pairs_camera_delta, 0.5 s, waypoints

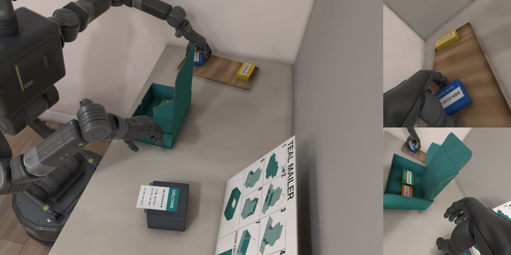R -142 44 953, 9 62 78, 77 -54 34, 45, tips 15 17 124, 21 77 126, 4 76 125, -13 77 122, -28 80 109. L 28 -334 1535, -4 70 71, -100 -7 1, 71, tips 16 -3 124, 24 -89 126, 7 -90 125, -10 -40 66, -21 -39 59. Base. Camera 1674, 4 -70 -71

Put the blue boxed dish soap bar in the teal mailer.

R: position x=+0 y=+0 z=-1 rotation rx=+0.0 ry=+0.2 rz=-0.1 grip=+1 thumb thumb_x=+0 thumb_y=+0 thumb_z=+0 index index_x=+0 index_y=+1 index_z=+0 middle middle_x=+0 middle_y=+0 middle_z=+0 ring ring_x=+0 ring_y=+0 ring_z=+0 little little_x=+0 little_y=+0 little_z=+0 | L: position x=+0 y=+1 z=+0 grip=-16 thumb thumb_x=-1 thumb_y=-10 thumb_z=+0 index index_x=+0 index_y=+7 index_z=+0 middle middle_x=+0 middle_y=+9 middle_z=+0 ring ring_x=+0 ring_y=+0 ring_z=+0 little little_x=-1 little_y=+0 little_z=+0 | base forward=+1 left=+0 turn_left=+0.0
